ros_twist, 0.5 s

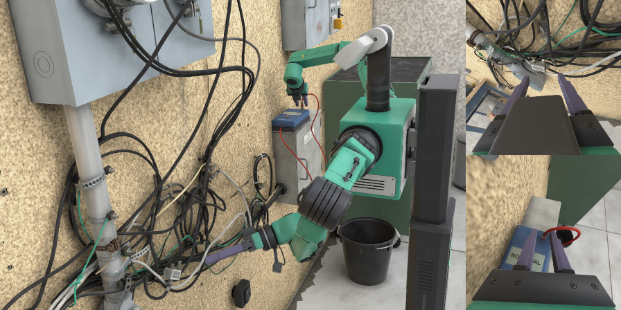R 471 -568 1001, 11 -71 -69, -99 -16 0, 26. L 385 404 857, 78 58 -24, 38 -73 -57, 60. Camera -192 1306 1550, 44 -82 -36, -89 -45 -8

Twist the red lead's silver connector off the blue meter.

right_twist: {linear: {x: -0.001, y: 0.003, z: -0.001}, angular: {x: -0.01, y: 0.00, z: -0.42}}
right_gripper: {position: 0.002}
left_twist: {linear: {x: -0.001, y: 0.000, z: 0.001}, angular: {x: 0.00, y: 0.00, z: 0.00}}
left_gripper: {position: 0.060}
